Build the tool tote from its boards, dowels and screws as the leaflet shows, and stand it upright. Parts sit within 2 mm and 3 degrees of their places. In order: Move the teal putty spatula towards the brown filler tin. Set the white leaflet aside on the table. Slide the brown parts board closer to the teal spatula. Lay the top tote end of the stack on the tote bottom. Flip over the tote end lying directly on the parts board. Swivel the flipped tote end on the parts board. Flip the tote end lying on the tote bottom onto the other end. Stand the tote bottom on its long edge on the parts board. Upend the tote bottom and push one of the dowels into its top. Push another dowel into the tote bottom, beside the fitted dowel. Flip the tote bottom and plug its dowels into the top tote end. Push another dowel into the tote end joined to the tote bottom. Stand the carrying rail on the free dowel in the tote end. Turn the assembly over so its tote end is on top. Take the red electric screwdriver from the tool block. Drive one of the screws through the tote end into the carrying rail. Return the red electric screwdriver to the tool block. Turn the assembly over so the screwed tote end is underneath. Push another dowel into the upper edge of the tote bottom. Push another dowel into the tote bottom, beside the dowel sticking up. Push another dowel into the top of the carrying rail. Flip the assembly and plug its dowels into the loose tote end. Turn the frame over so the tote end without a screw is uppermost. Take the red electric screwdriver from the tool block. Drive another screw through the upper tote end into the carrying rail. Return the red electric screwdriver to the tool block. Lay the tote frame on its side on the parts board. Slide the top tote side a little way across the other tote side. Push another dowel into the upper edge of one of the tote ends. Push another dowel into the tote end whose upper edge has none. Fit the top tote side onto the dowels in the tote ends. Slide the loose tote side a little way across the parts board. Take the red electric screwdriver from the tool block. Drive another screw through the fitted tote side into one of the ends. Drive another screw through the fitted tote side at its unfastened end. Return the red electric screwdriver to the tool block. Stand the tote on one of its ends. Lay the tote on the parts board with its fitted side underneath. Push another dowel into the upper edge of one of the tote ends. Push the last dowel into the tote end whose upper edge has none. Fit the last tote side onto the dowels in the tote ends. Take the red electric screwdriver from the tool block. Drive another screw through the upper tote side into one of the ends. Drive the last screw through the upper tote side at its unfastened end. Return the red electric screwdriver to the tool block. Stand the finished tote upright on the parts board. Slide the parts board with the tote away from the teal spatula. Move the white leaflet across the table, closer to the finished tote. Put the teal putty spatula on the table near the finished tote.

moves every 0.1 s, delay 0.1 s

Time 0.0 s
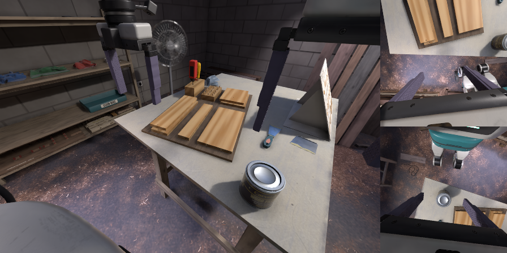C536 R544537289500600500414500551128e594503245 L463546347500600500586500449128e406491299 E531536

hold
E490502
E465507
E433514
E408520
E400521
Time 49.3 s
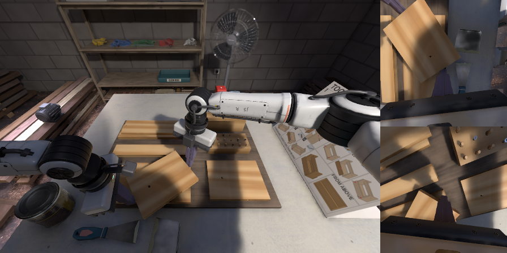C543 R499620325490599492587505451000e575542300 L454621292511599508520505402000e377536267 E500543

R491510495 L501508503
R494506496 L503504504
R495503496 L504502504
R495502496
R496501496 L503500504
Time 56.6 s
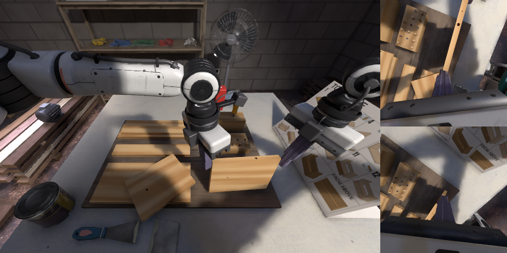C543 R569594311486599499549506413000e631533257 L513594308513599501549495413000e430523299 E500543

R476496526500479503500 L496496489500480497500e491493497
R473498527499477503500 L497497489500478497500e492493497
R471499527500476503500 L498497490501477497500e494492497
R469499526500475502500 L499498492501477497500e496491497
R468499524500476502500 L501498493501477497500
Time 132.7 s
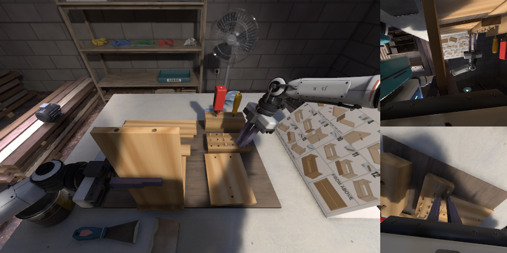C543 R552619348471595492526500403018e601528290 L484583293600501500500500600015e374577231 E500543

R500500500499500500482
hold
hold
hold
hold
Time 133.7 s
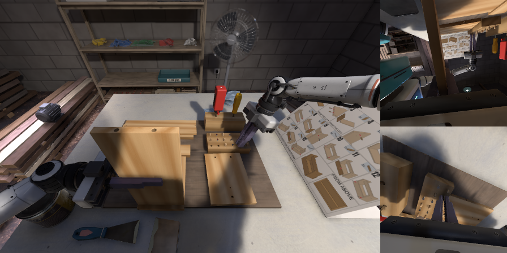C543 R552618348471595492526500403006e601527290 L484583293600501500500500600015e374577231 E500543

R500487500
R500491500
hold
hold
hold
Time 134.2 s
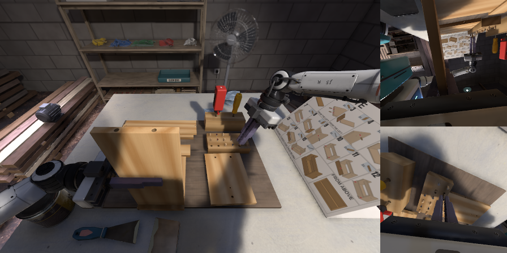C543 R552614348471595492526499403006e601525289 L484583293600501500500500600015e374577231 E500543

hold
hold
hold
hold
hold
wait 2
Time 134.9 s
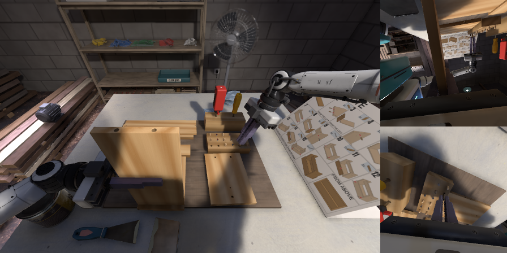C543 R552614348471595492526499403006e601525289 L484583293600501500500500600015e374577231 E500543

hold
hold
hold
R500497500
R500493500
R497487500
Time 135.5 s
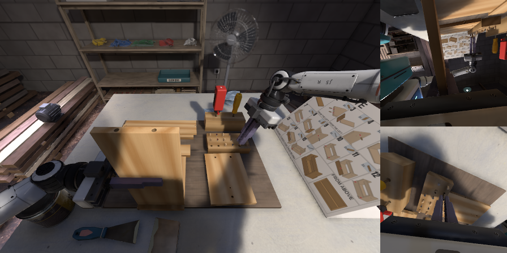C543 R552613348471595491526499403006e602525289 L484583293600501500500500600015e374577231 E500543

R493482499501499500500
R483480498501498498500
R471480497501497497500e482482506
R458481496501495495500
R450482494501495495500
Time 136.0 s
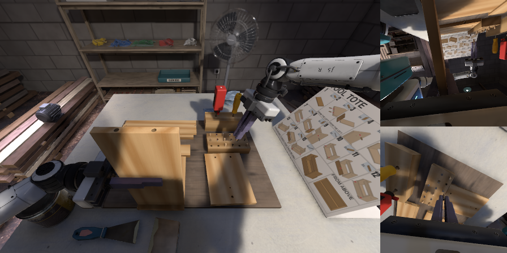C543 R544604347473596492529500404006e598518289 L484583293600501500500500600015e374577231 E500543

R447487493501495496500
R445493491501495498500
R444500490500494500500
R444505489500494501500
R443512487499495503500
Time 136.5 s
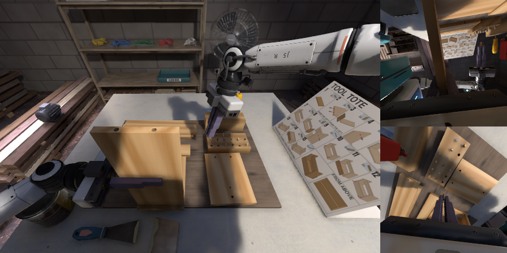C543 R515598343480598491539499408006e578513296 L484583293600501500500500600015e374577231 E500543

R444517486499495504500
R446519486498495505500
R449519487498495505500
R459520489499496504500
R471520492500497503500
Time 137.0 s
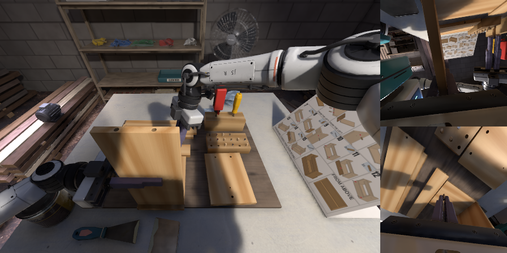C543 R485607335475596486548499412006e558522300 L484583293600500500500500600015e374577231 E500543

R484520496
R494519499
R499515501
R500509500
R500504500
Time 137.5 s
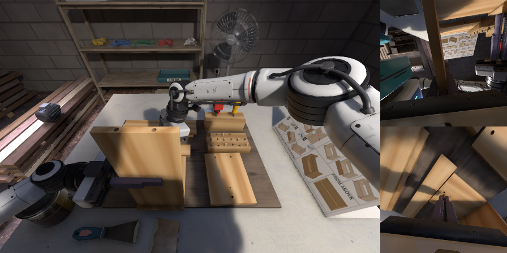C543 R476617333473595485550500413006e552529301 L484583293600501500500500600015e374577231 E500543

hold
hold
hold
hold
hold
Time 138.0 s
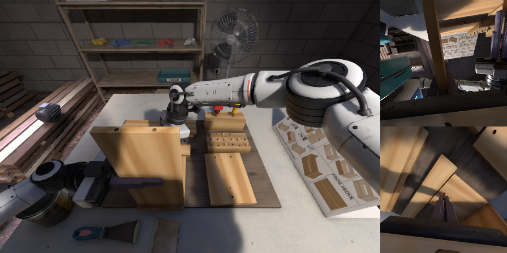C543 R476618333473595485550501413006e552530301 L484583293600501500500500600015e374577231 E500543

hold
hold
hold
hold
hold
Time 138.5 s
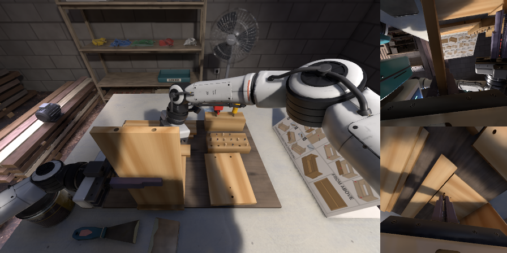C543 R476618333473595485550500413006e552530301 L484583293600501500500500600015e374577231 E500543

hold
R500501500
R500502500
R500504499
R499505499
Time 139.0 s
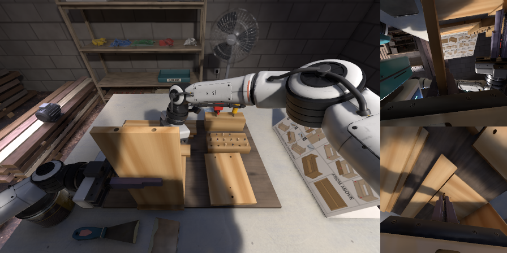C543 R477619333473595485550500413006e552530301 L484583293600501500500500600015e374577231 E500543

R499506499
R500506500
R500506501
R500506500
hold
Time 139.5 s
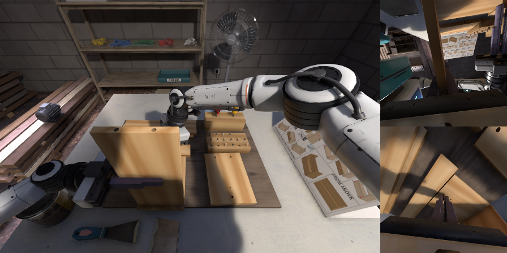C543 R476621333473595485550500414006e551532301 L484583293600500500500500600015e374577231 E500543

hold
hold
hold
hold
hold
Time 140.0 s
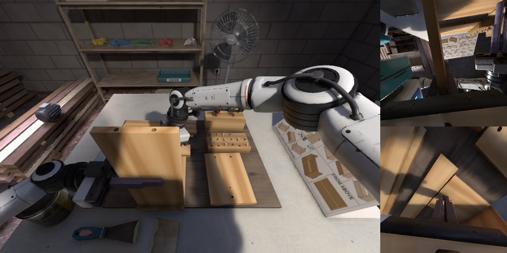C543 R476622332473595485550500413006e551532301 L484583293600500500500500600015e374577231 E500543

R500500500
R500500500500500500516
R501499501
R501499501
hold
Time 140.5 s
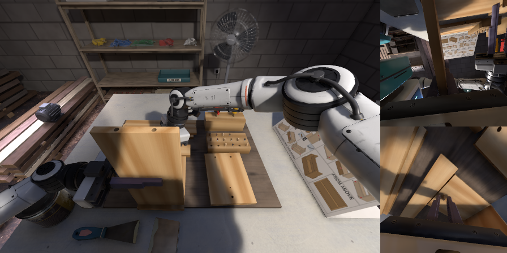C543 R477622332473595485550500414022e551532301 L484583293600501500500500600015e375577231 E500543

R499498500501500498500 L499501500
R499496500503500494500
R499493501506500489500
R499490503509500484500
R498491506510500484500e466491492
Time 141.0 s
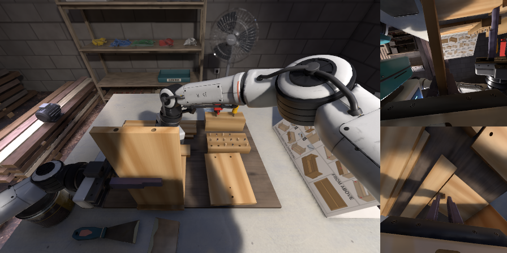C543 R476619333485598491550500414022e547528300 L484583293600501500500500600015e374577231 E500543

R496497510507500489500e472505494
R496504509503500494500e481513496
R498507504e492511499
R499508501e498509501
R500507501e501509502
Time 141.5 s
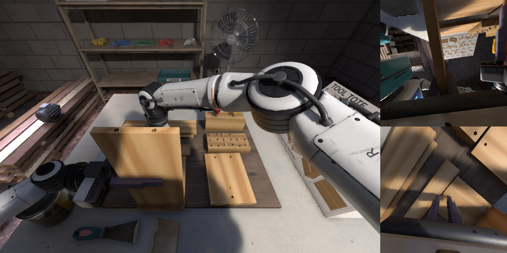C543 R475620336500600500550500414022e535530296 L484584293600501500500500600015e374578231 E500543

R500509500e502509502
R500510500e502507501
R500510499e501508502
hold
R499509498
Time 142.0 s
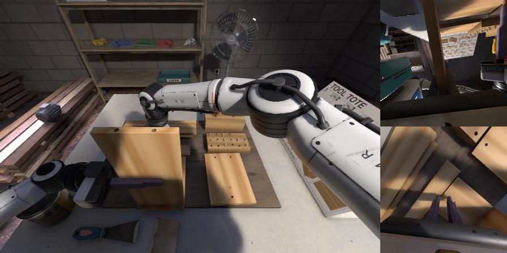C543 R475620337500600500550500413022e535533297 L484584293600501500500500600015e374578232 E500543

R499506499
R498504499
R499504499
hold
hold
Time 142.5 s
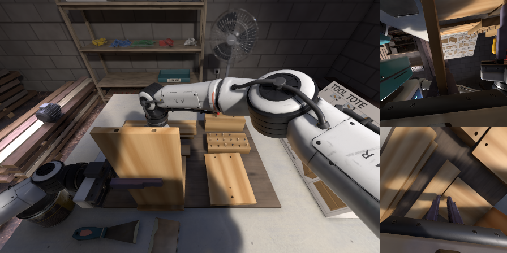C543 R475620337500600500550500414022e535533297 L484584293600501500500500600015e374578231 E500543

hold
hold
hold
R499504499
hold
L499502501500500500535
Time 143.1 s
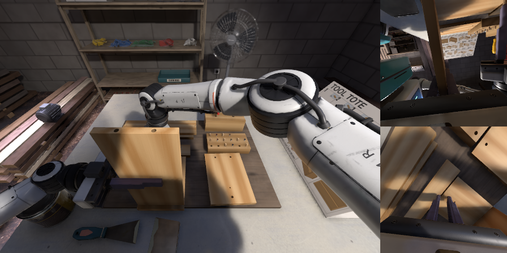C543 R475620336500600500550500414022e535532297 L484584293600501500500500600015e374578231 E500543

hold
L500501501
L500500501
hold
hold
L500499500
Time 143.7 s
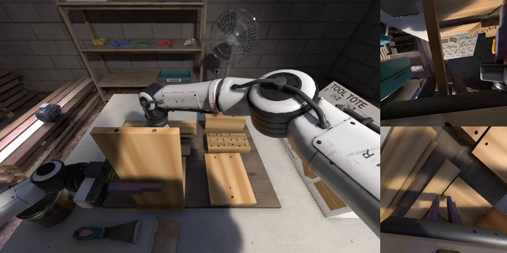C543 R475620336500600500550500414022e535532297 L484584293600501500500500600050e375578231 E500543

hold
hold
hold
hold
hold
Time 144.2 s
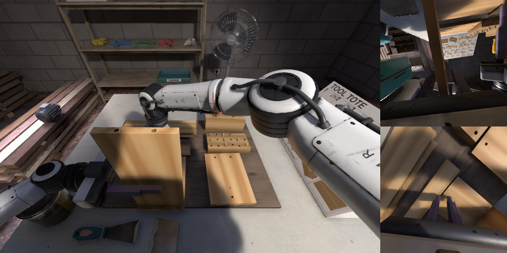C543 R475620336500600500550500414022e535532297 L484584293600501500500500600050e374577231 E500543

hold
hold
hold
hold
hold
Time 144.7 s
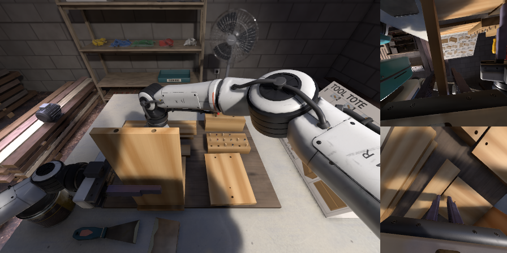C543 R475620336500600500550500414022e535532297 L484584293600501500500500600050e374577231 E500543

hold
R500502500 L491500501
R500500500 L479500501e496496490
R500495500 L465500501e497499482
R500489500 L455500500e500502477
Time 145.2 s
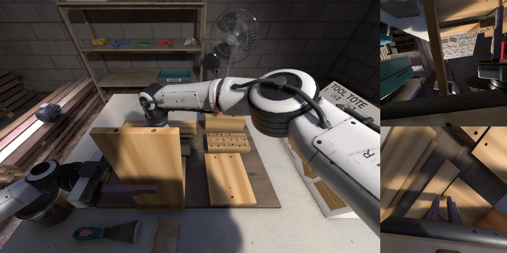C543 R475620336500600500550500414022e536532297 L479583293600501500500500600050e373576229 E500543

R502482502 L450500500e503506478
R505480503499500501500 L451501501500500501500e506510484
R513481507497500504500 L460506507500500506500e504506497
R522482513496500508540 L473512515500501513534e497494512
R534485518494500511540 L489519525500501521500
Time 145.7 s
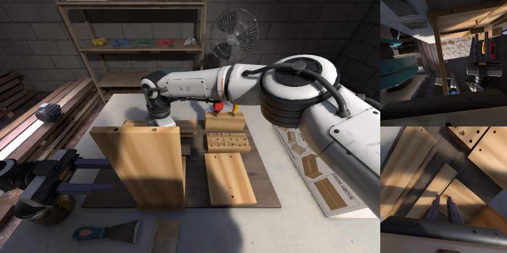C543 R478611338497600498550500414022e541527298 L455584295600505501499500600050e375578220 E500543

R542487522492500514540 L499524532500500527500
R544488523491500515540 L502525536500500530500
R541489522492500513540 L502525536500499530500
R530492516494500510540 L501525536500499530500
R518495510496500506540 L500525536500499531500
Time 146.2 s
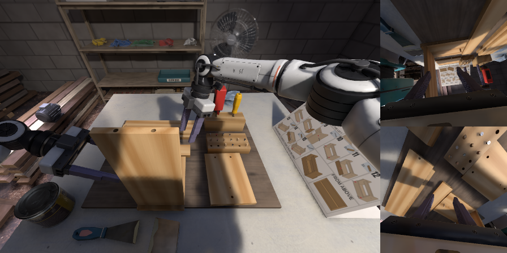C543 R499604349473595485550500414062e564530301 L452597311586551499501501600084e373571240 E500543

R508498505498500502540 L500523537501499531500
R502500501499500500531 L499522536501500531500
R500500500500500500500 L499522536501500531500
L499521536501499530500
R500500500 L499519534501500529500
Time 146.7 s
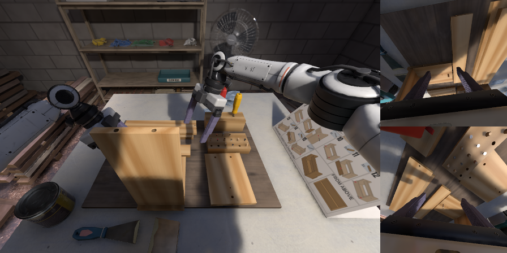C543 R504602352467593481550500414115e566533301 L452610331544590499500501600084e387569269 E500543

L498517531501500528500
L499512524501500521500
L500507515501500513500
L500504506501500507500
hold
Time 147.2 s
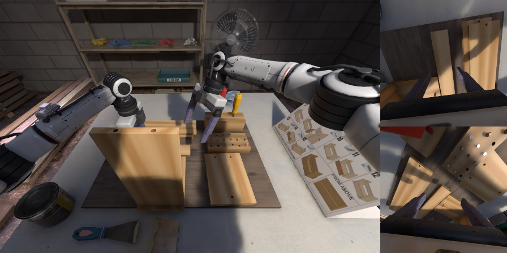C543 R504602352467593481550500414115e566533301 L450617346502600499499501600084e405564287 E500543

hold
hold
hold
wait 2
L500507500
L500514500
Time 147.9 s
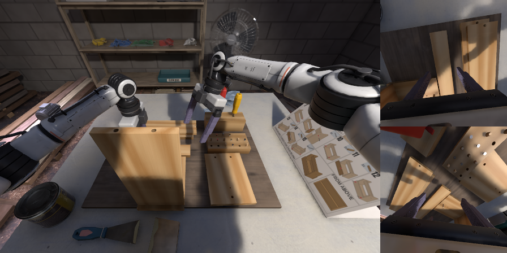C543 R504602352467593481550500414115e566533301 L451617346500600500499500600084e406564288 E500543

L500521500
L500524500500501500500
L501520500
L501512500
hold
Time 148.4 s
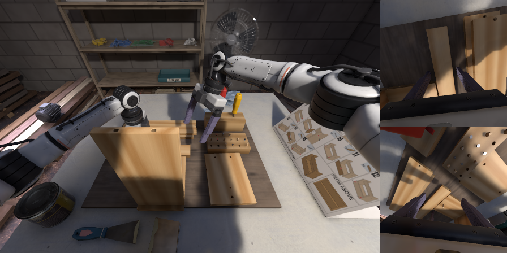C543 R504602352467593481550500414115e566533301 L451628346500600500500500600084e407568286 E500543

L499501500
L499500500500500500460
L500500500500500500460
L500500500500500500460
L500500500500500500460
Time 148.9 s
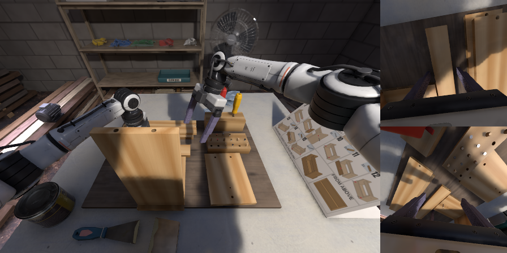C543 R504602352467593481550500414115e566533301 L451629346500600500500500600080e407569286 E500543

L500500500500500500460
L500500500500500500490
L500500500500500500490
L500500500500500500490
hold
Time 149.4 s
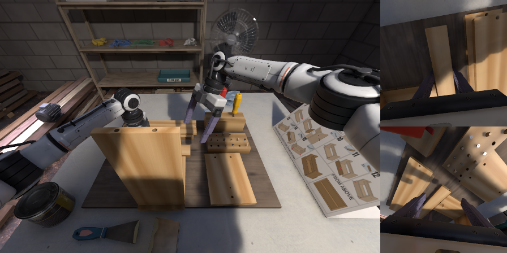C543 R504602352467593481550500414115e566533301 L451629346500600500500500600057e407569286 E500543

hold
hold
hold
hold
hold
hold
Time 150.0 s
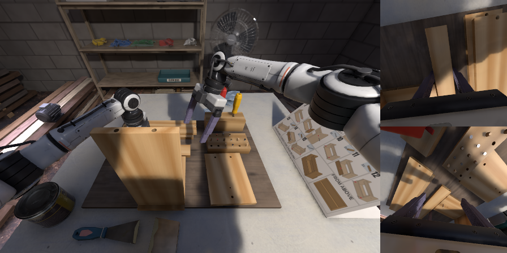C543 R504602352467593481550500414115e566533301 L451629346500600500500500600057e407569286 E500543

hold
hold
hold
hold
hold
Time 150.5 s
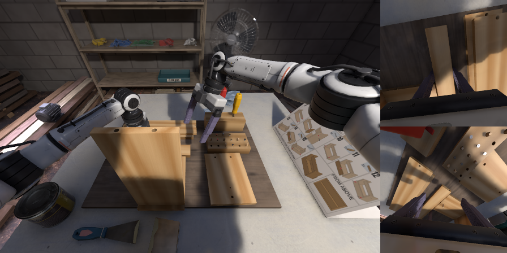C543 R504602352467593481550500414115e566533301 L451629346500600500500500600057e407569286 E500543

hold
hold
hold
L500495500
L500490500
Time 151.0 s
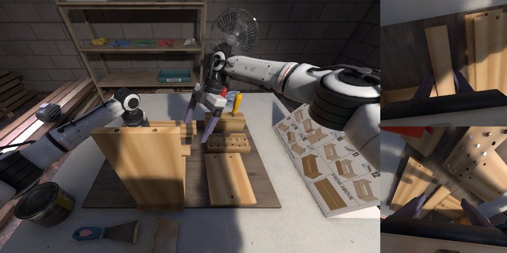C543 R504602352467593481550500414115e566533301 L451629346500600500500500600057e407569286 E500543

L499481501501500499500
L498474503504501499500
L495469508509503500500
L491468512514505500500
L488466516520507499500e471490485
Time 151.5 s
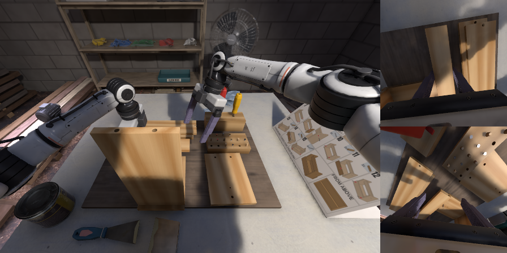C543 R504602352467593481550500414115e566533301 L449618348500600507502493600057e404566285 E500543

L485464519524508499500
L484462521526509499500
L484462521527510499500
L484461521527509499500
L485460520527509498500
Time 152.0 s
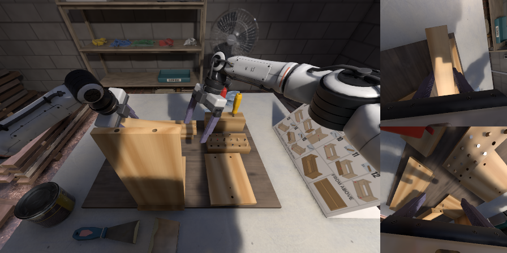C543 R504603352467593481550500414115e566533301 L441598358505586550517449585057e387562274 E500543

L485459520527509499500
L485459519527509499500e476492467
L485458518527510499500
L485457517528510499500
L487457516528509499500
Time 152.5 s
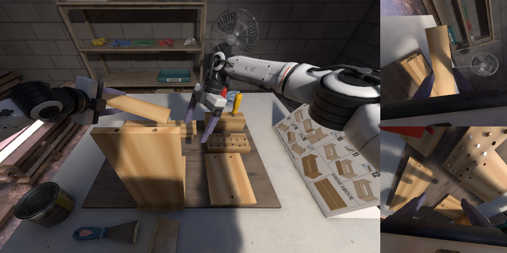C543 R504602352467593481550500414115e566533301 L433575369519550584528415544057e373558256 E500543

L488459514527509499500
L493464509526511501500
L500469502525512503500
L508476495524514504500
L516484488522515506500
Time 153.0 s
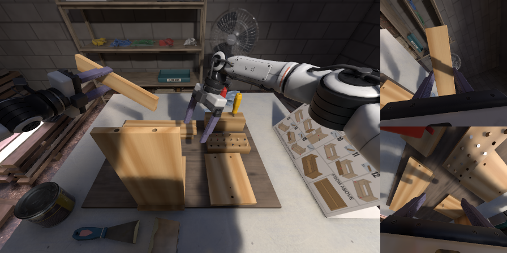C543 R504602352467593481550500414115e566533301 L428555375537505593534406491057e369558245 E500543

L524491481520516509500
L531496475519517511500
L533500472519518512500
L534503470519518512500
L535504469519518512500
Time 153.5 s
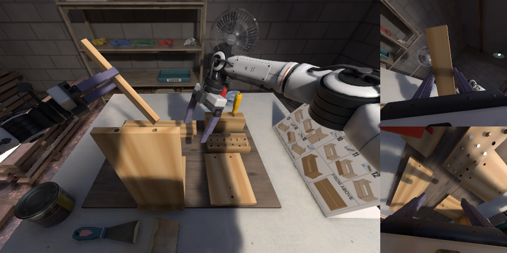C543 R504602352467593481550500414115e566533301 L441551364566482573539426446057e369560245 E500543

L535504469518518512500
L534504469518518513500
L533505469518518513500
L533507469518518513500
L533507469518518513500
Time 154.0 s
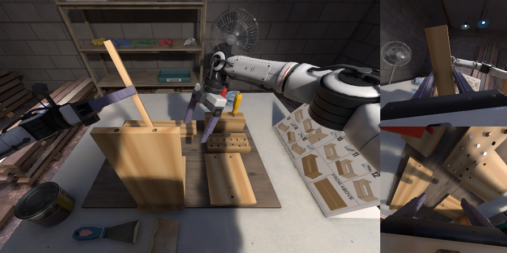C543 R504602352467593481550500414115e566533301 L460554347591482538529460413057e372561251 E500543

L530507470518517512500
L527509472517516511500
L522511478513513509500
L516513485509509506500
L509515491505505503500
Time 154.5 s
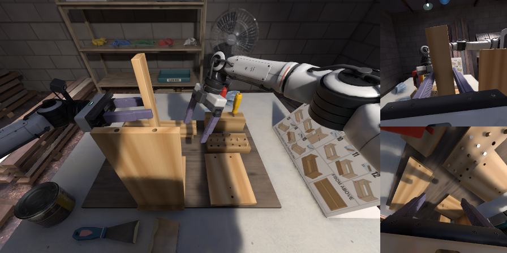C543 R504602352467593481550500414115e566532301 L476559331600497504504495400057e377562260 E500543

L504516496502502501500
L501513499
L500507500
L500503500
hold
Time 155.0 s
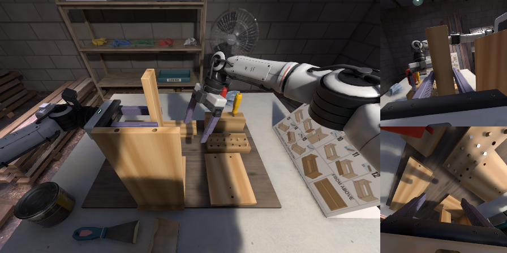C543 R504602352467593481550500414115e566533301 L479566329600499500500500400057e379564262 E500543

hold
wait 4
L500501500
L500504500501499500500
L500507501
L500509501500499501500
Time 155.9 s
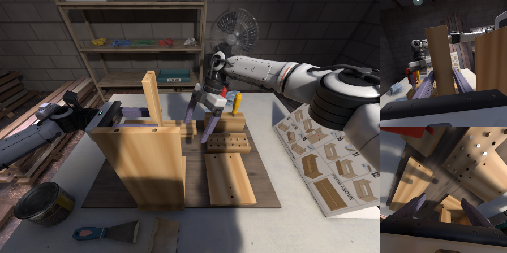C543 R504602352467593481550500414115e566533301 L479568329600500500500500400057e379564261 E500543

L501509500500499501500
L501507500
L500506500
L500508500
L500507500
